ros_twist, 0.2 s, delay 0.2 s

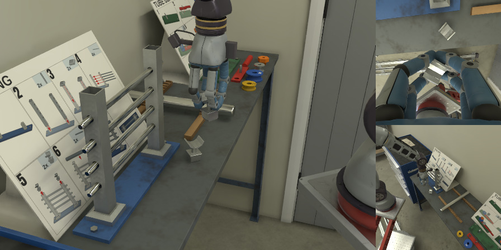R 511 -282 171, 0 0 -100, -69 -72 0, 0, tips 19 -10 146, 18 2 144, -18 6 144, -18 -7 144. Base. Camera 819 445 539, -30 -83 -47, -94 34 0

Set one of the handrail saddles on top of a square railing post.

twist: {linear: {x: 0.164, y: 0.069, z: 0.145}, angular: {x: -0.03, y: 0.02, z: 0.11}}
gripper: {position: 0.000}
thumb: {thumb_x: 0.000, thumb_y: 0.000, thumb_z: 0.000}
index: {index_x: 0.000, index_y: 0.000, index_z: 0.000}
middle: {middle_x: 0.000, middle_y: 0.000, middle_z: 0.000}
ring: {ring_x: 0.000, ring_y: 0.000, ring_z: 0.000}
cmd_vel: {linear: {x: 0.000, y: 0.000}, angular: {z: 0.00}}
